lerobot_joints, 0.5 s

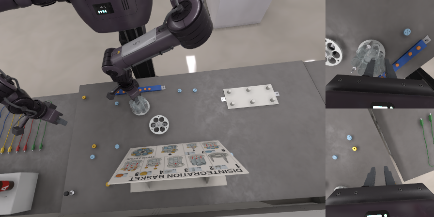R joints 108 68 -123 110 -73 1 -23, 421 -339 157, 0 0 -100, -44 -90 0, 23. L joints 92 2 -120 107 -61 -6 -44, 319 -27 74, 0 0 -100, -83 -55 0, 25. Torso joints 816. Base. Camera 716 123 790, -40 -2 -92, 14 99 -9
{"right_j1.pos": 108.0, "right_j2.pos": 68.2, "right_j3.pos": -122.5, "right_j4.pos": 110.3, "right_j5.pos": -72.8, "right_j6.pos": 0.7, "right_j7.pos": -23.4, "right_grip.pos": 21, "left_j1.pos": 92.3, "left_j2.pos": 1.9, "left_j3.pos": -119.7, "left_j4.pos": 106.7, "left_j5.pos": -60.6, "left_j6.pos": -6.3, "left_j7.pos": -44.0, "left_grip.pos": 23, "t1.pos": 816.1, "forward.pos": 0.0, "left.pos": 0.0, "turn_left.pos": 0.0}

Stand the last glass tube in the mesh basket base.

{"right_j1.pos": 108.0, "right_j2.pos": 68.2, "right_j3.pos": -122.5, "right_j4.pos": 110.3, "right_j5.pos": -72.8, "right_j6.pos": 0.7, "right_j7.pos": -23.4, "right_grip.pos": 21, "left_j1.pos": 89.9, "left_j2.pos": 1.2, "left_j3.pos": -121.7, "left_j4.pos": 104.4, "left_j5.pos": -58.8, "left_j6.pos": -8.0, "left_j7.pos": -45.5, "left_grip.pos": 18, "t1.pos": 816.1, "forward.pos": -0.1, "left.pos": 0.0, "turn_left.pos": 0.0}
